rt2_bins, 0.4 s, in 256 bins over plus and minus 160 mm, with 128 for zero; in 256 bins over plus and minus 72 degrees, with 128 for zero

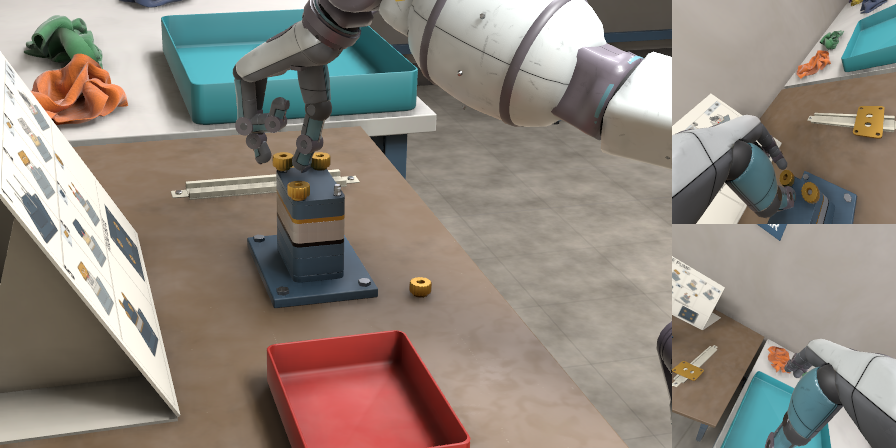R 545 -430 444, 0 0 -100, 100 0 0, 119, tips 21 -14 152, 30 130 154, 6 130 155. L 735 121 137, 0 0 -100, -85 53 0, 16, tips 20 -32 153, 23 -83 155, 9 -54 86. Camera 837 1342 585, -12 -91 -40, -99 13 1

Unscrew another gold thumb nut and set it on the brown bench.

0 128 128 128 128 128 128 0 128 128 128 128 128 128 128 128 128 129 127 127 128 128 67 221 128 128 128 128 128 128 128 128 130
